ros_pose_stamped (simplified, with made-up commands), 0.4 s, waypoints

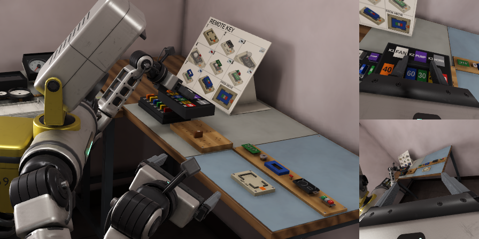R 327 -262 288, 38 91 -15, 83 -41 -37, 110. L 338 651 132, 71 40 -58, 49 -87 0, 55. Base. Camera 284 -1225 792, 2 93 -37, 100 1 7
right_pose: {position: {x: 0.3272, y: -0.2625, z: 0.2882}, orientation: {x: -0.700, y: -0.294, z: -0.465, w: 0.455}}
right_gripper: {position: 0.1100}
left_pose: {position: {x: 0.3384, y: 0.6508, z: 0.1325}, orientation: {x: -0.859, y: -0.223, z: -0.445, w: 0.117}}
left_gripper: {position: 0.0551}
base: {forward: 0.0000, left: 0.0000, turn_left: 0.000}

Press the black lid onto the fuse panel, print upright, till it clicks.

right_pose: {position: {x: 0.3271, y: -0.2626, z: 0.2882}, orientation: {x: -0.700, y: -0.294, z: -0.465, w: 0.455}}
left_pose: {position: {x: 0.2805, y: 0.7621, z: 0.1216}, orientation: {x: -0.859, y: -0.223, z: -0.446, w: 0.116}}
left_gripper: {position: 0.0451}
base: {forward: -0.0003, left: 0.0000, turn_left: 0.000}
